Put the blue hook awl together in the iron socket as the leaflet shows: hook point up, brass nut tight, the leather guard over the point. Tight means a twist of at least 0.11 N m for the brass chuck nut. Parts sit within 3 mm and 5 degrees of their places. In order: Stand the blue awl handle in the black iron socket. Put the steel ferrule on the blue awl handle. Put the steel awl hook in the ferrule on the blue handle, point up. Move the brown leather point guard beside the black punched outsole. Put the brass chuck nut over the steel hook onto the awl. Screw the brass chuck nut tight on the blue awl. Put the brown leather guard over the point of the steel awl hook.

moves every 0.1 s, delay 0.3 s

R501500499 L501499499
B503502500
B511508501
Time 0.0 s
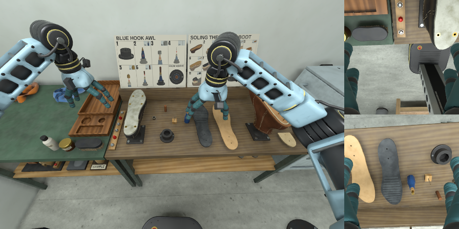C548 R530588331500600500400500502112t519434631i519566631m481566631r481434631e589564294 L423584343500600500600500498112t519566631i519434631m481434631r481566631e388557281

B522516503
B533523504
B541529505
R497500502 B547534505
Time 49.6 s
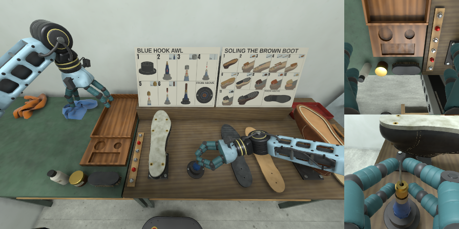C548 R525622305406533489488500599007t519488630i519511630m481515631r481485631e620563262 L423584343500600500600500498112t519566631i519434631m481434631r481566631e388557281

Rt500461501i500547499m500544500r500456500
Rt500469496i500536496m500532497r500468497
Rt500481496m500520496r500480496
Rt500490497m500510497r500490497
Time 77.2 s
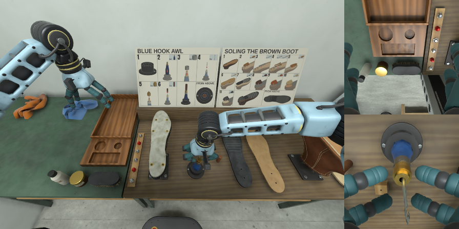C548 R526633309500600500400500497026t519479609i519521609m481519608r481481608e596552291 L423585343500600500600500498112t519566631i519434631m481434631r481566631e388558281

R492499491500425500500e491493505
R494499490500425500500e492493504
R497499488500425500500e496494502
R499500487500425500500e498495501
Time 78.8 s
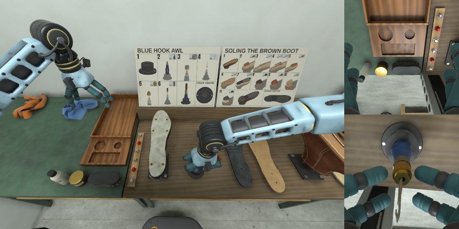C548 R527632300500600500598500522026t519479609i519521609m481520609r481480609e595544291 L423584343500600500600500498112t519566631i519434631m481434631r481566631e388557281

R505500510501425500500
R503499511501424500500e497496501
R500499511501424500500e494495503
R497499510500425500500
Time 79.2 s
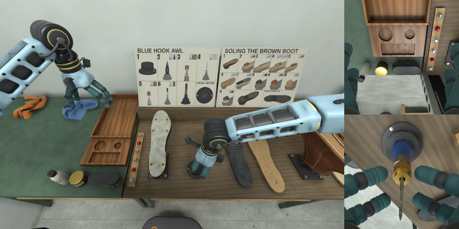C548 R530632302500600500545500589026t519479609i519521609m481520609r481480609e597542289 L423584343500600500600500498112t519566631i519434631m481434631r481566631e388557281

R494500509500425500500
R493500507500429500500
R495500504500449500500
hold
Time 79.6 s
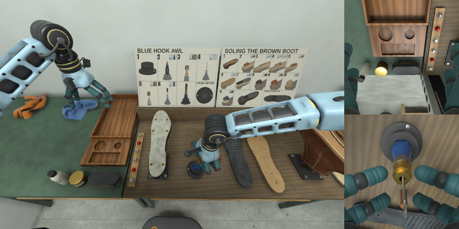C548 R530632307500600500448500586026t519479609i519521609m481520609r481480609e595541290 L423584343500600500600500498112t519566631i519434631m481434631r481566631e388557281

hold
hold
hold
Rt500505500i500495500m500495500r500505500
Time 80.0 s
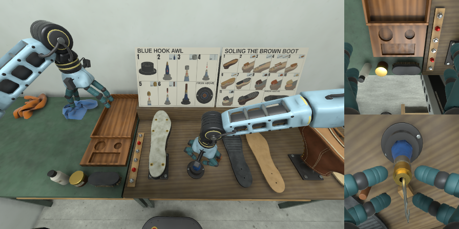C548 R528632308500600499411500546026t519479609i519521609m481520609r481480609e594541291 L423584343500600500600500498112t519566631i519434631m481434631r481566631e388557281

hold
Ri500495500m500495500r500505500
Rt500505500i500495500m500495500r500505500
Rt500501501i500499500m500499500r500501500
Rt500502498i500496497m500496497r500504497
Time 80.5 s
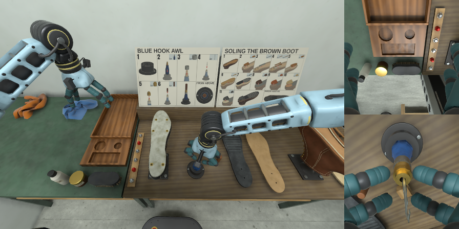C548 R528632308500600500411500546019t519482609i519518609m481517609r481482609e594541291 L423584343500600500600500498112t519566631i519434631m481434631r481566631e388557281

Rt500504496i500492494m500493494r500507494
Rt500506495i500489492m500490493r500510493
R501499499501504500500m500493495r500507495
R503499497501524500500t500507497i500489494m500495498r500505498e501498499
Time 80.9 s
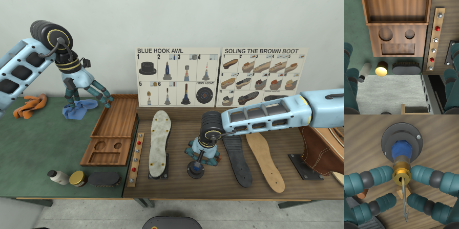C548 R528632308500600500411500546015t519485609i519516609m481513608r481487608e594541291 L423584343500600500600500498112t519566631i519434631m481434631r481566631e388557281

R506499494500548500500
R507499491500566500500
R507500489500573500500e506501496
R504500488500575500500t500506497i500491494m500499500r500501500e505501497
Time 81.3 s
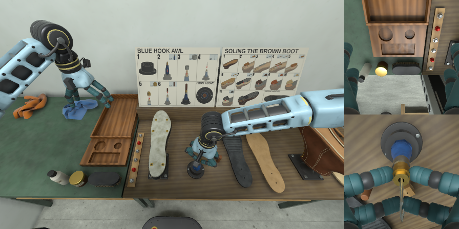C548 R529632308500600500418500558012t519486608i519514608m481506604r481494604e594541291 L423584343500600500600500498112t519566631i519434631m481434631r481566631e388557281

R502500487500576500500t500505497e503502498
R499500487500576501500i500492495m500500501r500500501e502504499
R496500488500575501500t500504498i500493496m500501501r500499501e499505501
R494500489500575501500e498505502
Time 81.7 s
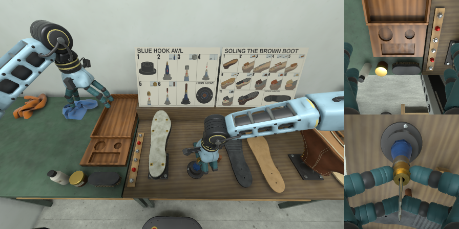C548 R531632304500600500501500600012t519486608i519514609m481506605r481493605e596541289 L423584343500600500600500498112t519566631i519434631m481434631r481566631e388557281

R492500491500575500500
R490500493500575500500i500494496
R489500495500575500500r500499500
R489500498500575500500m500501500e493507506
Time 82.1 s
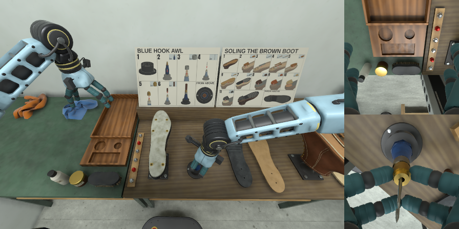C548 R529632301500600500571500570013t519486609i519514609m481507606r481492606e597542290 L423584343500600500600500498112t519566631i519434631m481434631r481566631e388557281

R489500501500576501500e490507506
R489500503500576501500e490505506
R490500505500575501500
R492500507500575500500
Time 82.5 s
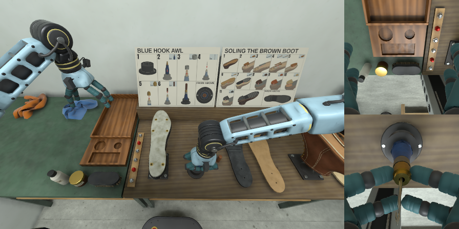C548 R525632300500600500598500478013t519486609i519515609m481508606r481492606e594545292 L423584343500600500600500498112t519566631i519434631m481434631r481566631e388557281

R494500509500575500500i500492495m500499499r500501499
R497500510500575500500e497506502
R499500511500575500500e499506501
R502500511500575500500e500505500
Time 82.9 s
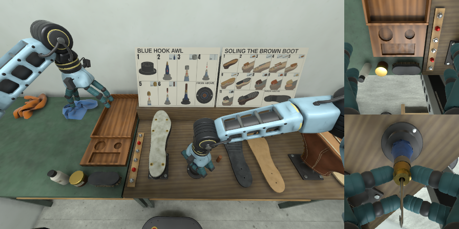C548 R522632302500600500554500416013t519486609i519515609m481508606r481492606e592547293 L423584343500600500600500498112t519566631i519434631m481434631r481566631e388557281

R504500510500575500500e502505499
R507500509501575500500e507503497
R509500508501576500500e508504496
R511500505500576500500e508506495
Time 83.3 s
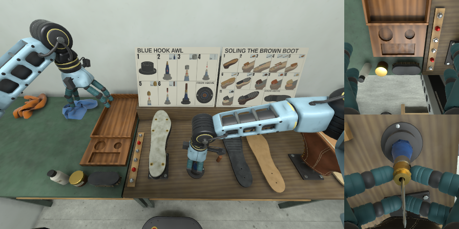C548 R522632306500600500468500405013t519486609i519515609m481508605r481492605e592549293 L423584343500600500600500498112t519566631i519434631m481434631r481566631e388557281

R511500503500571501500e510504494
R508500501500550501500e508504495
R505500500500526500500
hold
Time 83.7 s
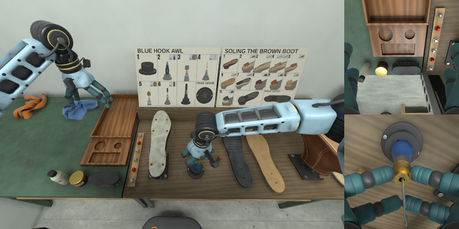C548 R525632309500600500406500466013t519486609i519515609m481508605r481492605e594550292 L423584343500600500600500498112t519566631i519434631m481434631r481566631e388557281

hold
hold
Rt500503498i500494497
Rt500501499i500498499
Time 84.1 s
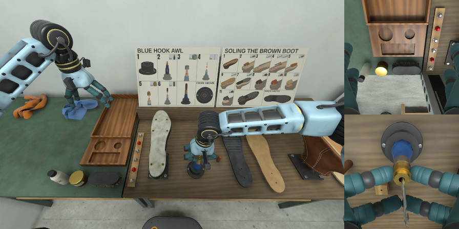C548 R526632309500600500400500498013t519486609i519515609m481508605r481492605e596551291 L423584343500600500600500498112t519566631i519434631m481434631r481566631e388557281

Rt500499500i500501500m500501500r500499500
Rt500497500i500503500m500503500r500497500
Rt500495500i500505500m500506500r500494500
Rt500493500i500507500m500510502r500490502
Rt500496500i500505500m500509503r500491503
Ri500501500m500507503r500493503
R499499499501497500500m500504502r500496502
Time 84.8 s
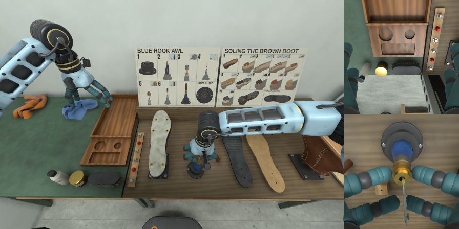C548 R526632309500600500400500498020t519482609i519518609m481511605r481489605e596551291 L423584343500600500600500498112t519566631i519434631m481434631r481566631e388557281

R496499498501478500500t500501500m500503501
R493499497500455500500m500502501r500498501
R491500496500438500500
R491500494500432500500e492495505
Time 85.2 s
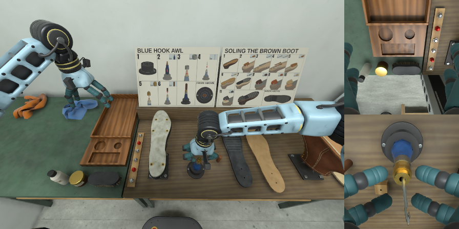C548 R526632309500600500400500496026t519479609i519521609m481519608r481481608e596551291 L423584343500600500600500498112t519566631i519434631m481434631r481566631e388557281

R492500492500431500500e491495505
R494499490500431500500e492494504
R496499489500431500500e496496502
R498499489500430500500e498496501
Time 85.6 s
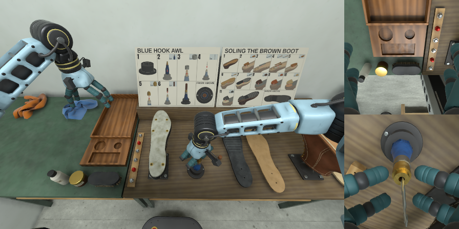C548 R523632308500600500426500433025t519480609i519521609m481520609r481479609e593551292 L423584343500600500600500498112t519566631i519434631m481434631r481566631e388557281

R500500488500430500500e500496500
R503500489500430500500e499493500
R505500489500431500500
R507499490500431500500
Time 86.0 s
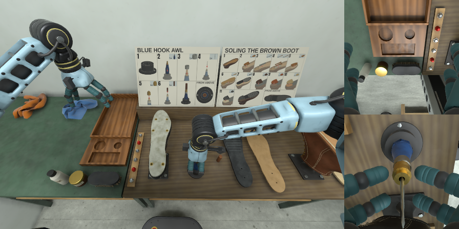C548 R521632305500600500500500400025t519480609i519521609m481520609r481479609e592548293 L423584343500600500600500498112t519566631i519434631m481434631r481566631e388557281

R508500491500431500500
R510500493500431500500
R510500495500430500500e505493496
R511499497500430500500e506492495
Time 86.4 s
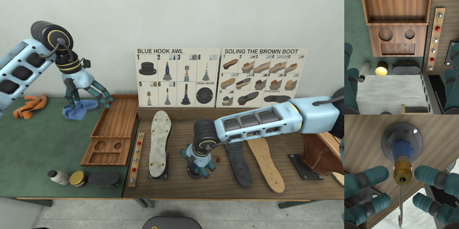C548 R523633301500600500580500439025t519480609i519521609m481520609r481479609e593547293 L423585343500600500600500498112t519566631i519434631m481434631r481566631e388558281

R511499499500430500500e506492495
R511499501501435500500e506494495
R508500501500454500500
R505500501500476500500
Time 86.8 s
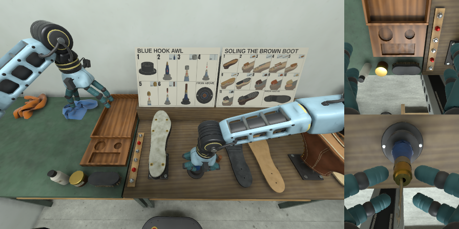C548 R526632300500600500600500508025t519480609i519521609m481520609r481479609e594545291 L423584343500600500600500498112t519566631i519434631m481434631r481566631e388557281

R502500500500492500500
hold
hold
Rt500505500i500495500m500495500r500505500
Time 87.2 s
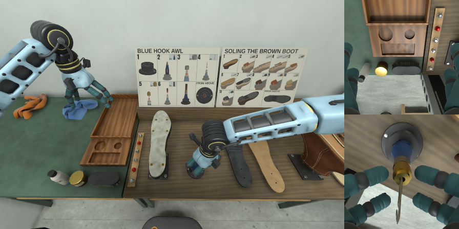C548 R528633301500600500583500555025t519480609i519521609m481520609r481479609e596543290 L423584343500600500600500498112t519566631i519434631m481434631r481566631e388557281

hold
Ri500495500m500495500r500505500
Rt500505500i500495500m500495500r500505500
Rt500501500i500498499m500499499r500501499
Rt500503498i500494496m500495497r500505497
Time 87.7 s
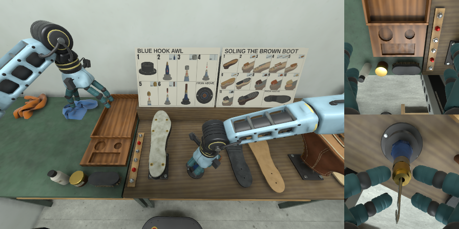C548 R528633301500600500583500556019t519483609i519518609m481518609r481482609e596543290 L423584343500600500600500498112t519566631i519434631m481434631r481566631e388557281

Rt500505495i500490492m500492494r500508494
Rt500506495i500489492m500491494r500509494
R500500499500504500500t500508495i500489492m500492495r500508495
R497499497500524500500t500507496i500489493m500496498r500504498
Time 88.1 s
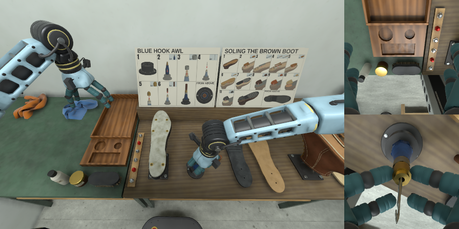C548 R528633301500600500583500555014t519485609i519515609m481513607r481487607e596543290 L423584343500600500600500498112t519566631i519434631m481434631r481566631e388557281

R493499496500547500500i500489494m500498500r500502500
R490499497500565500500t500506497e494505505
R489499499500572500500i500490494m500499500r500501500e491506506
R489500501500574500500e491507506
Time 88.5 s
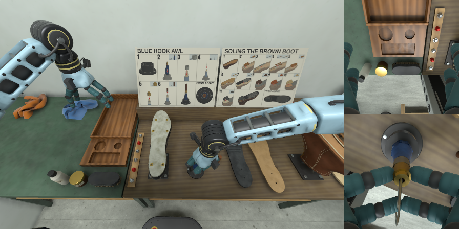C548 R528633300500600500590500543012t519486608i519514608m481506603r481494603e596543290 L423584343500600500600500498112t519566631i519434631m481434631r481566631e388557281

R489500504500574500500t500506497i500491495m500500501r500500501e491507506
R491500506500574500500t500505497i500492495e492508505
R493500508500574500500m500501500r500499500e494506504
R495500509501574501500t500504498i500493496m500501500r500499500
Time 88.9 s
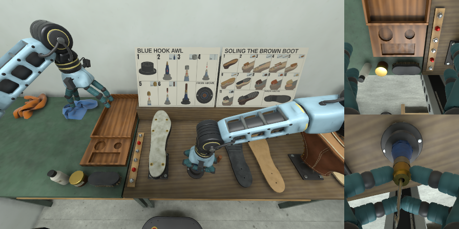C548 R524632301500600500588500452012t519486608i519514609m481507605r481493605e593546292 L423584343500600500600500498112t519566631i519434631m481434631r481566631e388557281

R497500509501570500500
R499500506500549500500
R500500503500526500500
hold
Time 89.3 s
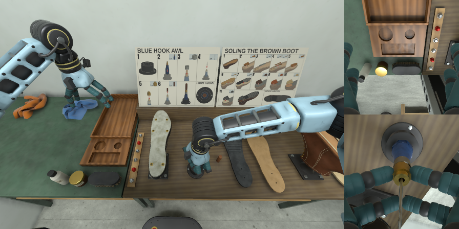C548 R522632304500600500520500402013t519486609i519515609m481508605r481492605e591548293 L423584343500600500600500498112t519566631i519434631m481434631r481566631e388557281

hold
hold
Rt500506496i500491494m500499499r500501499
Rt500509494i500486490m500494496r500506496
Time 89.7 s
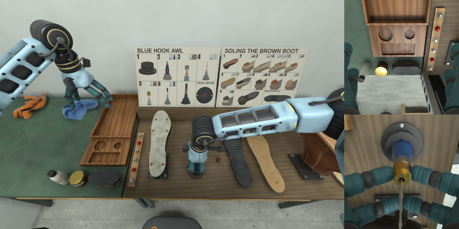C548 R521632305500600500497500400013t519486609i519515609m481508605r481492605e591549294 L423584343500600500600500498112t519566631i519434631m481434631r481566631e388557281

R500499500500502500500t500511492i500483487m500491493r500509493
R501499501500514500500
R501499503500527500500t500512492i500482486m500492494r500508494
R502499504500535500500i500482487r500507495
R502499505500537500500m500493495e500501500
R503499504500536500500e502501499
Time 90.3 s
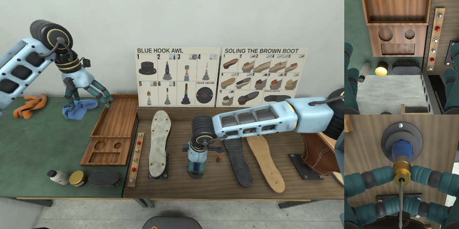C548 R521632305500600500489500401011t519487608i519514609m481505604r481494604e591549294 L423584343500600500600500498112t519566631i519434631m481434631r481566631e388557281

R503500504501535500500e503499499
R503500503501532500500
R503499502500530500500
R503500502500526500500
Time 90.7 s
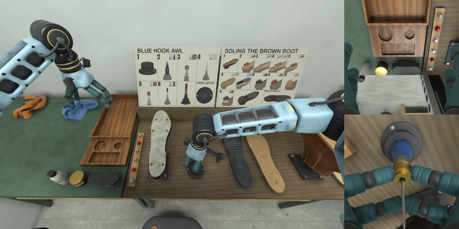C548 R522632307500600500444500417011t519487608i519514609m481505604r481495604e592550293 L423584343500600500600500498112t519566631i519434631m481434631r481566631e388557281

R503500501500523500500
R503500501500519500500
R502499500500515500500
R501499500500509500500
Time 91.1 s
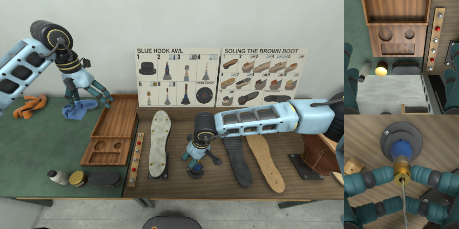C548 R523633308500600500422500437011t519487608i519514609m481505604r481495604e593550293 L423584343500600500600500498112t519566631i519434631m481434631r481566631e388557281

hold
hold
hold
R499500498500493500500
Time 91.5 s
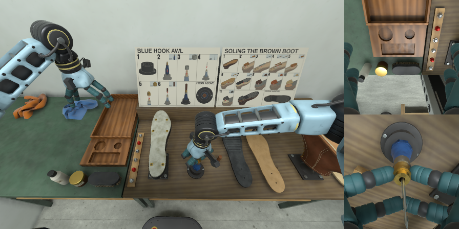C548 R524633309500600500413500450011t519487608i519514609m481505604r481495604e594551292 L423584343500600500600500498112t519566631i519434631m481434631r481566631e388557281

R498500498500486500500
R498500497500483500500
R498499498500485500500
hold
hold
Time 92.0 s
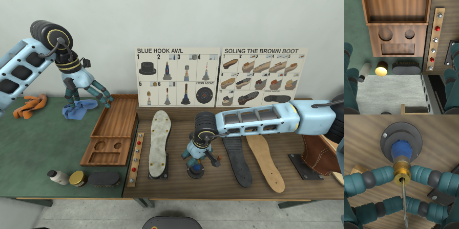C548 R523633308500600500417500444011t519487608i519514609m481505604r481495604e593551292 L423584343500600500600500498112t519566631i519434631m481434631r481566631e388557281

R501500499501499500500i500482485
hold
hold
hold
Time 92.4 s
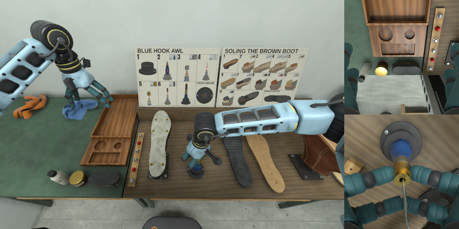C548 R523633308500600500425499434011t519487608i519514609m481505604r481495604e593551292 L423584343500600500600500498112t519566631i519434631m481434631r481566631e388557281

Rt500509494i500486489m500494496r500506496
Rt500503498i500495497m500498499r500502499
Rt500499500i500501500m500501500r500499500
Rt500497500i500503500m500503500r500497500
Rt500495500i500505500m500505500r500495500
Rt500492500i500508499m500511502r500489502
Rt500493500i500506499m500511503r500489503
